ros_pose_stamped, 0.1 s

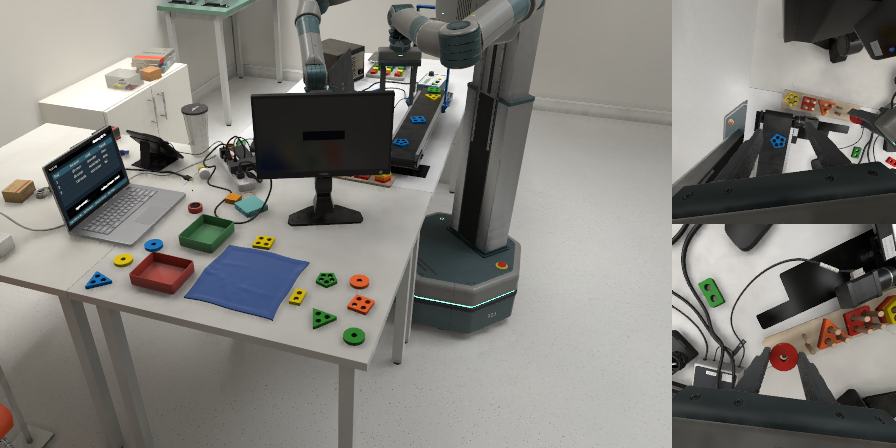R 605 -84 75, 0 2 -100, -19 98 2, 50. L 407 93 277, 0 0 -100, 88 -47 0, 78. Base. Camera 1422 1578 970, -40 -74 -54, -88 47 0
right_pose: {position: {x: 0.6052, y: -0.0837, z: 0.0748}, orientation: {x: -0.097, y: 0.995, z: 0.009, w: 0.002}}
right_gripper: {position: 0.0501}
left_pose: {position: {x: 0.4073, y: 0.0929, z: 0.2773}, orientation: {x: 0.858, y: 0.513, z: 0.000, w: 0.001}}
left_gripper: {position: 0.0776}
base: {forward: 0.0000, left: 0.0000, turn_left: 0.000}

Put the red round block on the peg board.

right_pose: {position: {x: 0.6049, y: -0.0831, z: 0.0678}, orientation: {x: -0.097, y: 0.995, z: 0.009, w: 0.002}}
right_gripper: {position: 0.0401}
left_pose: {position: {x: 0.4074, y: 0.0931, z: 0.2772}, orientation: {x: 0.858, y: 0.514, z: 0.001, w: 0.000}}
base: {forward: 0.0001, left: -0.0001, turn_left: 0.000}
